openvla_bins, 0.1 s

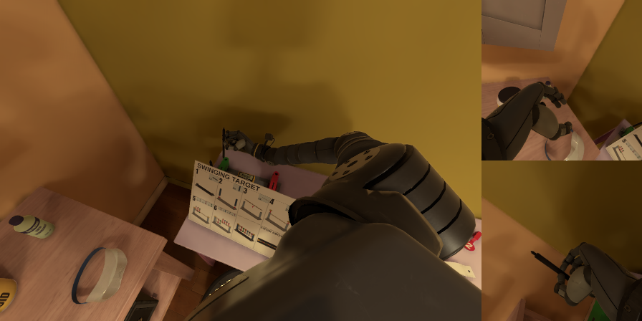R -80 -78 795, -98 15 -11, -18 -80 57, 0, tips 17 34 106, 19 54 108, 7 45 63, -11 43 56, -22 42 51. L -497 249 353, 48 -21 86, 82 47 -34, 38, tips 15 -20 124, 24 -73 126, 6 -73 125, -10 -40 66, -21 -39 59. Base. Head -40 54. Camera 774, 0 -58 -81

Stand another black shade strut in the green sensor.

129 128 130 130 131 126 0 128 128 128 128 128 128 128 128 128 128 128 128 128 128 128 128 128 128 128 128 128 101 128 128 128 128 128 128 128 128 128 128 128 128 128 128 128 128 128 128 128 128
